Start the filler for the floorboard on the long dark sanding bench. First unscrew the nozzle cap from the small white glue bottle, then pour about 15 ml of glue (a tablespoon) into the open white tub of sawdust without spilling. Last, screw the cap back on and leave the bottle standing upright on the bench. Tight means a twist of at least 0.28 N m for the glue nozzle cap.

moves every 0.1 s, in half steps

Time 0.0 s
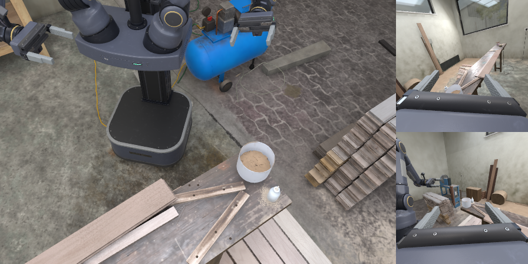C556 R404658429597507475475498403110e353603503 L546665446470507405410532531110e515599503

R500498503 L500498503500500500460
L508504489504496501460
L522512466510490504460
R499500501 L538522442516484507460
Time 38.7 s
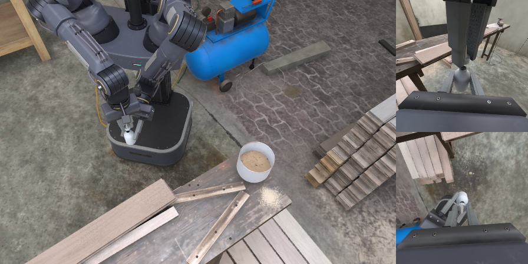C556 R445719399500600500412500453020e393639454 L444732397475539411404500527036e496643433

hold
hold
hold
hold
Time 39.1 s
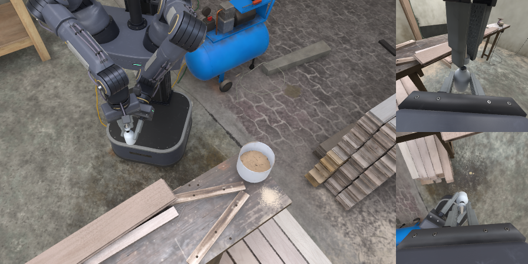C556 R445719399500600500412500453020e393639454 L444732397475539411404500527036e496643433

hold
hold
hold
hold
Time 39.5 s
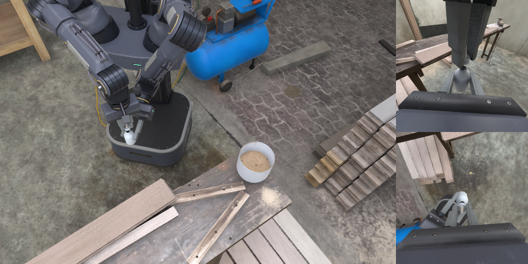C556 R445719399500600500412500453020e393639454 L444732397475539411404500527036e496643433

hold
hold
hold
hold
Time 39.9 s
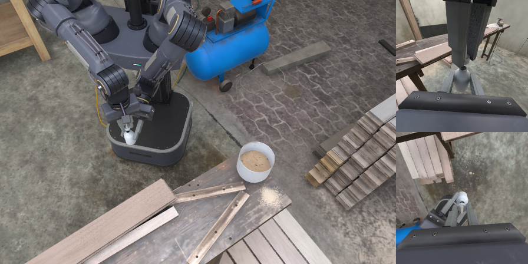C556 R445719399500600500412500453020e393639454 L444732397475539411404500527036e496643433

hold
R499506504
R499514504
R497516503
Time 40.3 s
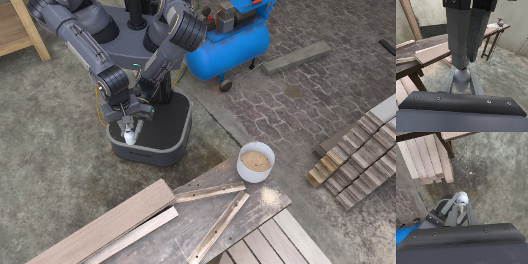C556 R445720400500600500412500453020e393639454 L444732397475539411404500527036e496643433

R497516503
R497516503
R497516503
hold
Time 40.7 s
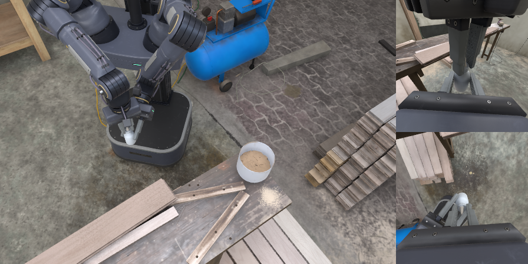C556 R445724400500600500412500453020e393640453 L444732397475539411404500527036e496643433

R499502501
L499496501497500500500
hold
R499498504500504500500
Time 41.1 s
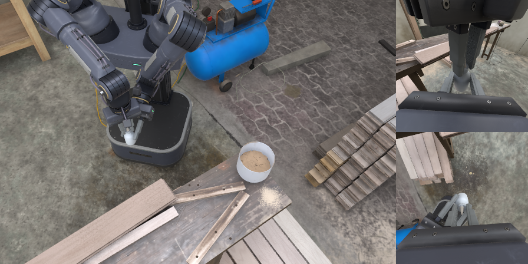C556 R445724400500600500412500453020e393640453 L444732397475539411404500527036e496643433

R499498504500516500500
R500500503501532499500
R499500501501552499500 L499498501497498500500
R499500501503568500500 L499498501497496500500
